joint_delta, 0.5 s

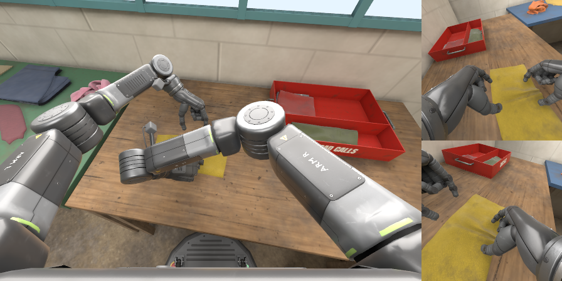R joints 77 -18 -109 80 -116 116 22, 379 76 826, 46 -1 -89, -4 -100 -2, 42, tips 15 7 125, 15 86 126, 6 43 73, -10 40 65, -21 39 59. L joints 74 18 -75 51 115 -85 -53, 500 61 877, -42 -1 -91, -1 100 0, 39, tips 15 -9 125, 15 -84 126, 6 -43 74, -10 -40 66, -21 -39 60. Torso joints 289. Base. Head 0 52. Camera 89 2 1369, 58 0 -82, 0 -100 0

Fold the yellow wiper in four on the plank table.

R500494502490500496497497t500500500i500498499m499500501r500500502l501500501 Lt500500500i500500500m500501499r500500500l500500500 B500500500
